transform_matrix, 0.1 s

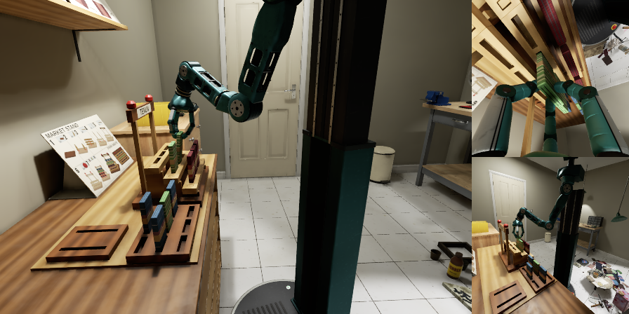R 359 -296 232, 17 26 -95, -30 93 20, 25, tips 0 -24 153, 13 8 152, -20 11 152. Base. Camera 418 712 472, -25 -91 -32, -96 28 -3
matrix: -0.937 -0.304 0.175 0.359 -0.254 0.932 0.259 -0.296 -0.241 0.198 -0.950 0.232; gripper: 0.025; thumb: 0.000 -0.024 0.153; index: 0.013 0.008 0.152; middle: -0.020 0.011 0.152
base: 0.000 0.000 0.000

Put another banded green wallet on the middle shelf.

matrix: -0.937 -0.303 0.173 0.356 -0.254 0.932 0.258 -0.298 -0.240 0.198 -0.951 0.229; gripper: 0.010; thumb: 0.000 -0.019 0.151; index: 0.003 0.002 0.146; middle: -0.012 0.007 0.149
